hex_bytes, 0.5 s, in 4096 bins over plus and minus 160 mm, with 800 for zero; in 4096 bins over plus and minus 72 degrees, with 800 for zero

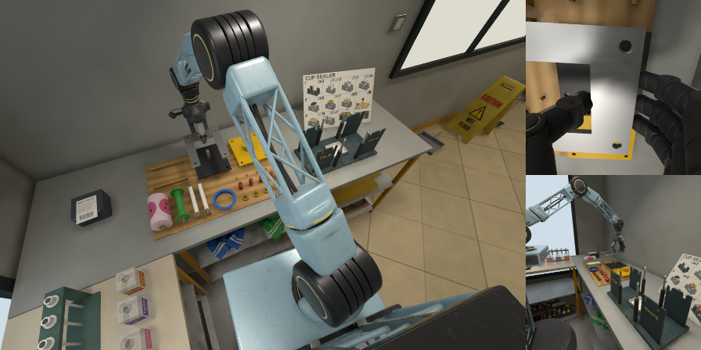R -284 703 765, 0 100 -1, -39 1 92, 46, tips 0 -36 175, 30 34 178, 0 34 178, -30 34 178. Base. Head -19 53. Camera 888, 0 80 60, 100 0 0

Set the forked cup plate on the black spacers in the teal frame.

2216AA7408128027F7CBA800800800800800800800800800800800800800800800800800
